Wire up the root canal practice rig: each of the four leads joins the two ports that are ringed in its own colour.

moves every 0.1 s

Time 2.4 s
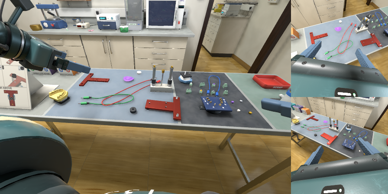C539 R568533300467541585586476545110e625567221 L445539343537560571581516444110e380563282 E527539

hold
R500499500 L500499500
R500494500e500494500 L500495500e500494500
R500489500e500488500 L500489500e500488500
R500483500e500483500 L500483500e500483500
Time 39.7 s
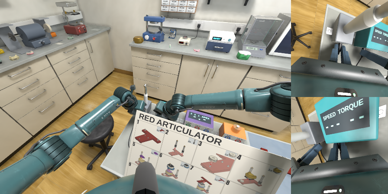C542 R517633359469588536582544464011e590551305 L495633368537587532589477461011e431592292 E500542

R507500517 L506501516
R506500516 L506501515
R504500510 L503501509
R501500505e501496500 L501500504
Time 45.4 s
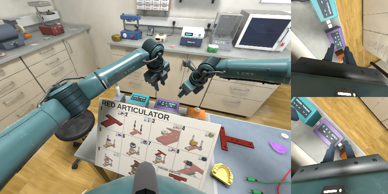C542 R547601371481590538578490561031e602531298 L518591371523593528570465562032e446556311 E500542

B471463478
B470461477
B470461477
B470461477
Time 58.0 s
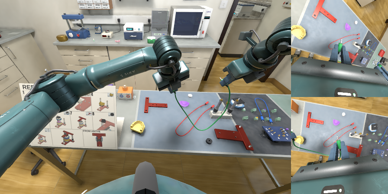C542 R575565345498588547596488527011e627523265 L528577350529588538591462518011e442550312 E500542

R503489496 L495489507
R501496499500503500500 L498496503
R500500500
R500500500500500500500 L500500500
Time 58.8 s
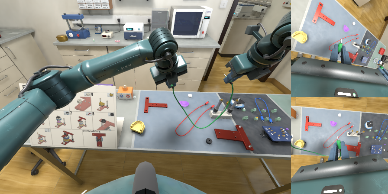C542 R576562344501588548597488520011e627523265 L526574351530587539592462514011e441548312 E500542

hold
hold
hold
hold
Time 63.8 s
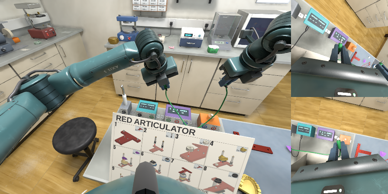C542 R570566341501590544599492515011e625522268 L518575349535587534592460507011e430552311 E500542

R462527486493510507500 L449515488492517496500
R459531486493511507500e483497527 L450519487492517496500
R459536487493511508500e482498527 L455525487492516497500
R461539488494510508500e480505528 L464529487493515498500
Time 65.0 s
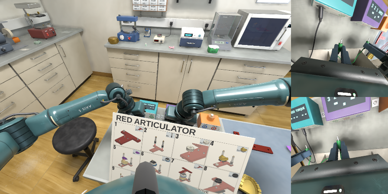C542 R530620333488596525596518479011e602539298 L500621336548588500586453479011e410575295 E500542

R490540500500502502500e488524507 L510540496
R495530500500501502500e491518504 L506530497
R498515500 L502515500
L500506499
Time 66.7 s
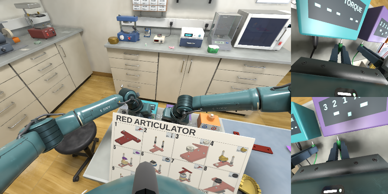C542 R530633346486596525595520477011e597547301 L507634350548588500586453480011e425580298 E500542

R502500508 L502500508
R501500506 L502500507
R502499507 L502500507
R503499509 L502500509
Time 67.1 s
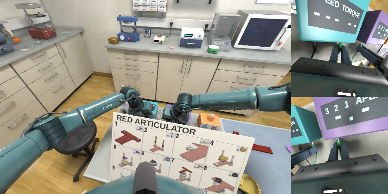C542 R530633348485596524595520478011e596547302 L507634353548587500586453480011e428579300 E500542

R503499508
R503499506501501499500
R502499503
hold
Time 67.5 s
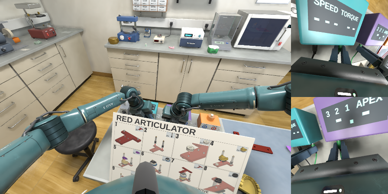C542 R530633349486596524595520477011e596547302 L508634354548587500586453480011e429579300 E500542

R502499504 L501501504
R503499508 L502501508
R504499513 L503501512
R505500518 L504501516
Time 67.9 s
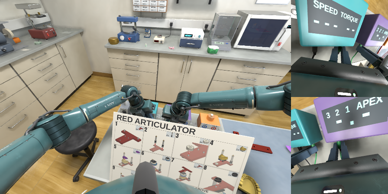C542 R531633350486596523595519477011e595548303 L508634355548588499586453480011e431578302 E500542

R506500521 L505501519
R505500517 L505501516
R505500516e499495501 L504501515
R503500510 L502501509
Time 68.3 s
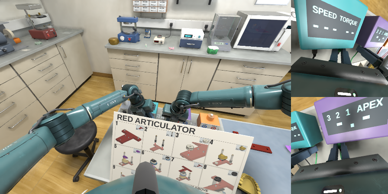C542 R531633352486596522595519477011e594548304 L508634357547588497586453480011e434578303 E500542

R502500504 L501501503
R501500501 L500501500
R501500499 L500501498
R501500499 L500500498
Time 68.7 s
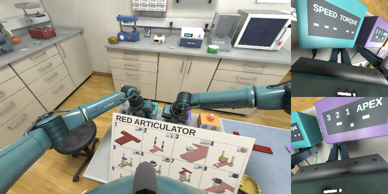C542 R530633350486596525595520477011e595547302 L508634355548587500586453480011e430578300 E500542

L500500498
hold
hold
R501500499500500500521 L499500498500500500521
hold
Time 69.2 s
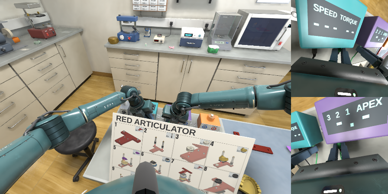C542 R531633350486596525595520477016e595547302 L508634355548587501586453480011e429578300 E500542

L499500497
L500500499
hold
hold
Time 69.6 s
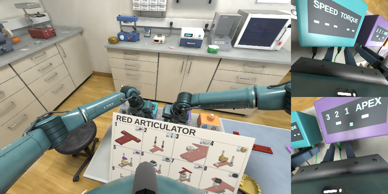C542 R531633349486596525595520477032e595547302 L508634354548587501586453480032e429579300 E500542

R500494499 L500494499
R499484497 L499485497
R501472496501501500500 L498472497501501502500
R503460497502502501500 L498459498502503506500
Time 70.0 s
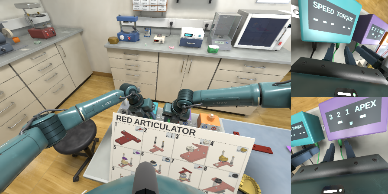C542 R531627348486596526595520477032e597544301 L507628353548588501586454479032e427576301 E500542

R507457502502504501500 L499453503504505509500
R511463507503505501500 L499457510506507513500
R513472512504506501500e511484492 L499465515507508515500
R513478515504506502500 L500470518508508515500
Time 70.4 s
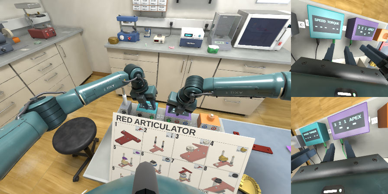C542 R535612351486594531593523471032e603536297 L507610356532595505590471468032e431564307 E500542

R512482517504506502500 L501473519509508514500
R510486517504505501500 L501474519509509514500
R509488518504505501500 L501474519509509514500
R508489518503505501500 L501474519510508513500
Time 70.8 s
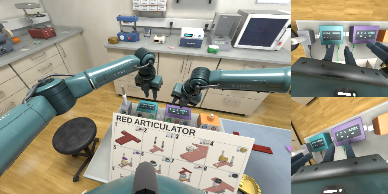C542 R539606357487592537590526466032e605534296 L507601363516598513589491456032e440552311 E500542

R506492516503504501500 L501477517509507510500
R503495512503503500500 L501483513507505508500
R502497508 L500490509504503505500
L501496504
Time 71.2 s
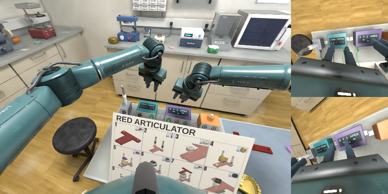C542 R541603363488590541588528462032e604534296 L508592370503597523584510447032e446546312 E500542

hold
hold
hold
hold
B500498499
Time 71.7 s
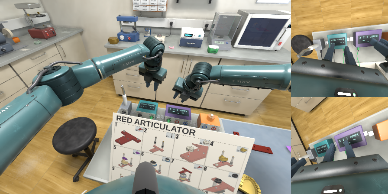C542 R541602363488590541588528462032e604534296 L508592370503597524584510447032e447545312 E500542

B500495498
B499493497
B499491497
B499489496
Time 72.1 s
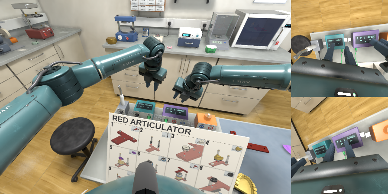C542 R541602363488590541588528462032e604534296 L508592370503597524584510447032e446546312 E500542

B499486495
B499484494
B499482493
B499480492
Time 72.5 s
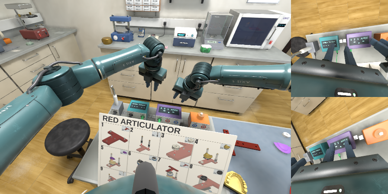C542 R541602363488590541588528462032e603534297 L508592370503597524584510447032e445546312 E500542

B498478491
B498476491
B498475490
B498473490
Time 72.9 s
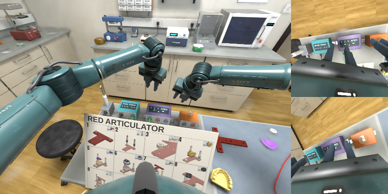C542 R541602363488590541588528462032e602534297 L508592370503597524584510447032e445546312 E500542

B498471489
B498469488
B498468487
B497466487
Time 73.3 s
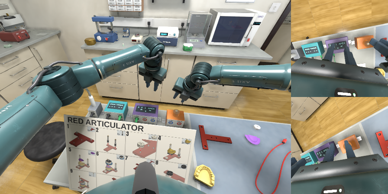C542 R541602363488590541588528462032e602534297 L508592370503597524584510447032e445546312 E500542

B497465487
B497464486
B497463485
B497462485
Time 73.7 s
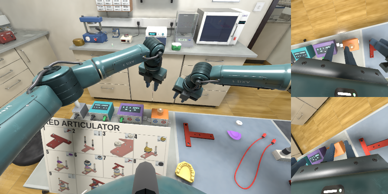C542 R541602363488590541588528462032e602534297 L508592370503597524584510447032e444546312 E500542

B497461485
B497460485
B497459484
B497459484
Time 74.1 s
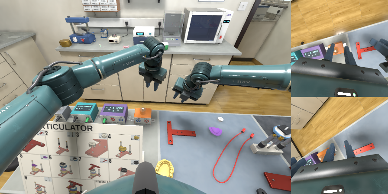C542 R541602363488590541588528462032e602534297 L508592370503597524584510447032e444546312 E500542

B497459484
B497459484
B497458484
B497458484
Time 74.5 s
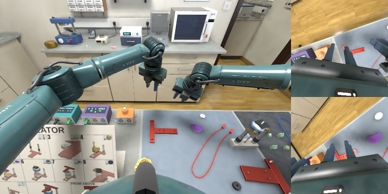C542 R541602363488590541588528462032e602534297 L508592370503597524584510447032e444546312 E500542

B497458484
B496458484
B496459484
B497460484
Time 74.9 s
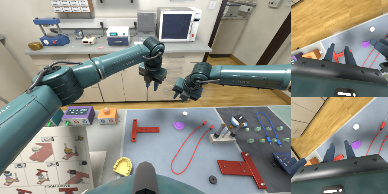C542 R541602363488590541588529462032e601534297 L508592370503597524584510447032e444546312 E500542

B497461484
B497461485
B497462485
B497463486
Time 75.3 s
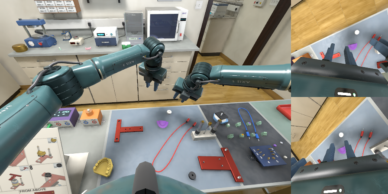C542 R541602363488590541588529462032e602534297 L508592370503597524584510447032e444546312 E500542

B497464486
B498465487
B498466487
L500500500 B498468488
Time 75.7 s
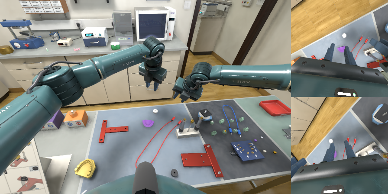C542 R541602363488590541588529462032e604534296 L508592370503597524584510447032e447546312 E500542

B497470488
B498472489
B498473489
B498475490
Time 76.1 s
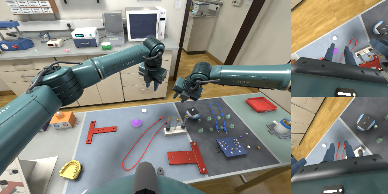C542 R541602363488590541588528462032e602534297 L508592370503597524584510447032e445546312 E500542

B498476491
B499479492
B499481493
B499483494
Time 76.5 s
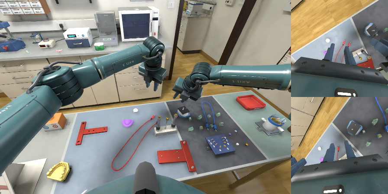C542 R541602363488590541588529462032e603534296 L508592370503597524584510447032e445546312 E500542

B499485494
B499487495
B499490496
B499492497
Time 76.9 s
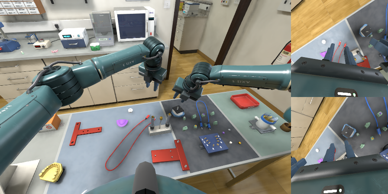C542 R541602363488590541588529462032e603534296 L508592370503597524584510447032e446546312 E500542

B500494498
B500496498
hold
hold
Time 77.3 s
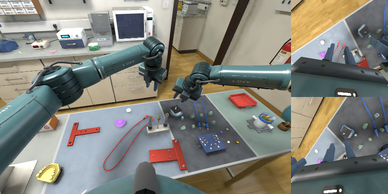C542 R541602363488590541588529462032e604534296 L508592370503597524584510447032e446546312 E500542

hold
hold
hold
L497507497500501499500
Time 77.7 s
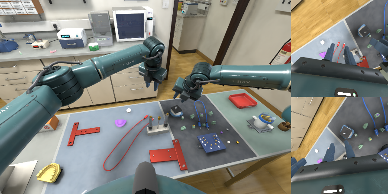C542 R541602363488590541588528462032e604534296 L508592370503597524584510447032e447546312 E500542

L493516493499502497500
L488528490499503495500
L486537488499504494500
L487544488499504495500
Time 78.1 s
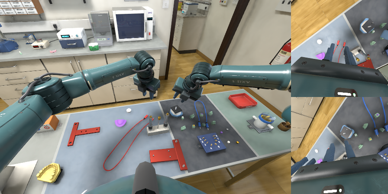C542 R541602363488590541588528462032e604534296 L503604366511597522582504443032e437553311 E500542

L490545490499503496500
L493545493499502497500
L495543495499501498500
L498533498500501499500
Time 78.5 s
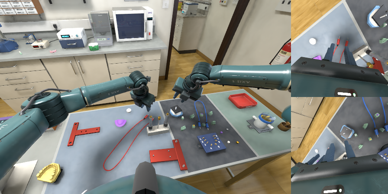C542 R541602363488590541588528462032e604534296 L500623363515597521581500441032e432563308 E500542

L499523499
L500512499
hold
L500500500
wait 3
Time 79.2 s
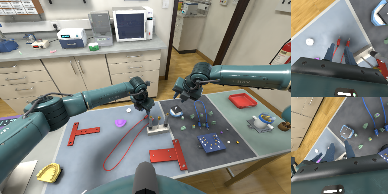C542 R541602363488590541588528462032e604534296 L500627363515597521581500441032e432566307 E500542

hold
hold
L500499501
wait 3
L500511501500500500493
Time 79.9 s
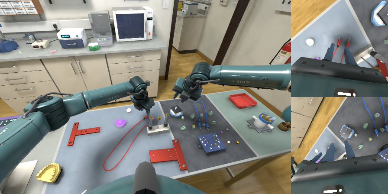C542 R541602363488590541588528462032e604534296 L500627363515597521581500441032e432566307 E500542

L501521502
L501528503
L502526503
L501523502
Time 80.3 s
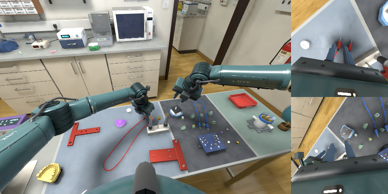C542 R541602363488590541588528462032e604534296 L500637364515597521581500441025e435570306 E500542

L501517501
L501512501
L500508501
L500504501
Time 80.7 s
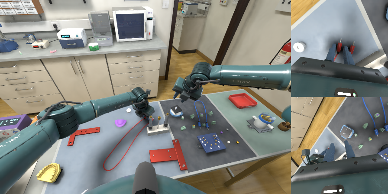C542 R541602363488590541588528462032e604534296 L501642365515597521581500441025e438572305 E500542

hold
hold
L500502501500500500475
L500501501
hold
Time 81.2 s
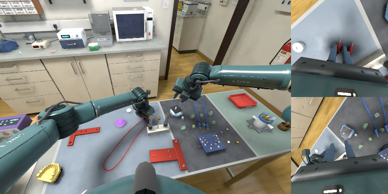C542 R541602363488590541588528462032e604534296 L501642365516597520581499441017e438572305 E500542

hold
hold
hold
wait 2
R493506501499500500500 L498492500
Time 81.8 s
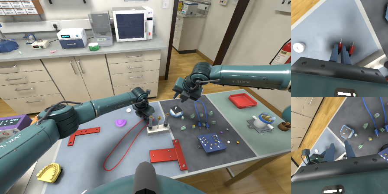C542 R541602363488590541588528462032e604534296 L501642365516597521581500441010e438572305 E500542

R485512501497501499500 L496481499501499499500
R474519501494502498500 L494468497502500498500
R466524499491504497500 L489461494502500498500
R462524497489505497500 L485459491503500497500
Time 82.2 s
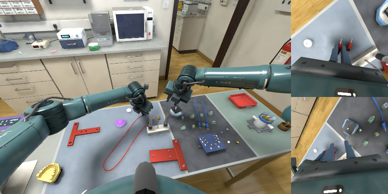C542 R531610364492594534588523457032e594537303 L498630363517596523581500441010e429568306 E500542

R462521495487506497500 L482463489504501496500
R465517493485507497500 L480469487504501495500
R469515492485507497500 L479474487504500495500
R472518491486507498500 L480478488504500496500
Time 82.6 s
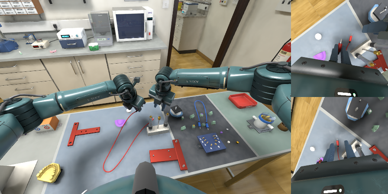C542 R517618361498599514584509446032e575543310 L490616358524593529580498441010e413564302 E500542

R475521492487507499500 L483481489504501496500
R483522495491505499500 L489487493
R492519498496502499500 L494494497501500499500
R498512499 L498498499
